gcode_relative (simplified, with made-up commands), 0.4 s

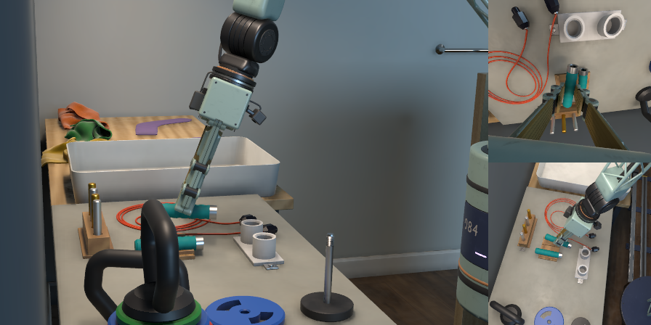R 727 -99 94, 37 7 -92, 19 97 15, 27. Camera 999 1250 494, -27 -94 -23, -96 27 2

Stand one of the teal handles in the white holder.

G91 G1 X-25.8 Y17.4 Z15.2 A12.2 B0.5 C-12.0 S17.3
